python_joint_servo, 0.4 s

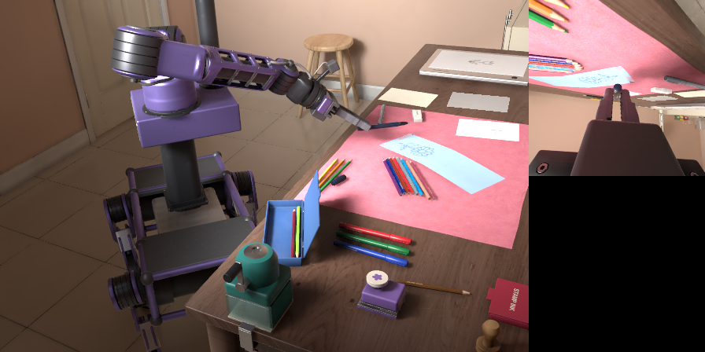R joints -162 -73 -105 134 -146 33 -104, 299 432 65, 15 80 -58, -98 19 1, 10. Torso joints 13. Camera 1414 -106 634, -84 21 -50, 28 96 -7
arm.servo_j([-2.830, -1.280, -1.830, 2.347, -2.546, 0.579, -1.820])
arm.gripper.move(0.010)
torso.move(0.013)

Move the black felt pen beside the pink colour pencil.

arm.servo_j([-2.810, -1.204, -1.783, 2.252, -2.338, 0.468, -1.766])
arm.gripper.move(0.000)
